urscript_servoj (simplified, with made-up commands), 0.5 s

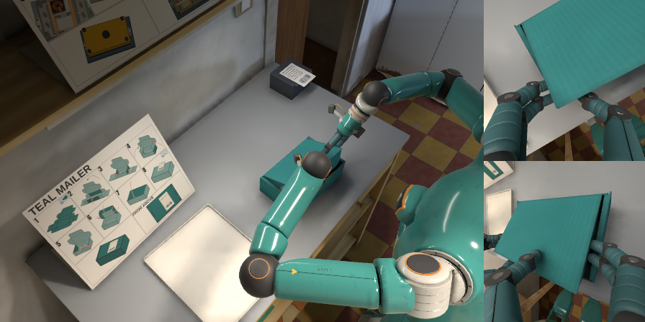R joints 66 59 -41 122 -102 74 -21, 454 -80 958, 24 48 -84, 10 -88 -47, 72, tips 0 -44 146, 12 46 147, -12 44 147. L joints 82 56 -58 123 -105 88 -43, 433 93 939, 22 -15 -96, -58 -82 -1, 30, tips 0 24 144, 12 -26 147, -12 -21 146. Torso joints 456. Base. Camera 107 712 2008, 40 -45 -80, -76 -65 -1
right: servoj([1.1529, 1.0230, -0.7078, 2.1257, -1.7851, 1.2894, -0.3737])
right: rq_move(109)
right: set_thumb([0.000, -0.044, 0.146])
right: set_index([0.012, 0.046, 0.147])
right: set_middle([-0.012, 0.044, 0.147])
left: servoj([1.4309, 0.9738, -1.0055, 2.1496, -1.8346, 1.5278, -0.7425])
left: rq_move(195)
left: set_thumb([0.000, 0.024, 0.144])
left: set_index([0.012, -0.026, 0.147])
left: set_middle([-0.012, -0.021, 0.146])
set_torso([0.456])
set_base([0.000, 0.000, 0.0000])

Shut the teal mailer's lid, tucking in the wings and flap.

right: servoj([1.1510, 1.0198, -0.7194, 2.1300, -1.7957, 1.2885, -0.3974])
right: rq_move(141)
right: set_thumb([0.000, -0.043, 0.146])
right: set_index([0.012, 0.039, 0.147])
right: set_middle([-0.012, 0.042, 0.147])
left: servoj([1.4324, 0.9603, -1.0287, 2.1689, -1.8819, 1.5405, -0.7172])
left: rq_move(209)
left: set_thumb([0.000, 0.021, 0.144])
left: set_index([0.012, -0.020, 0.146])
left: set_middle([-0.012, -0.019, 0.146])
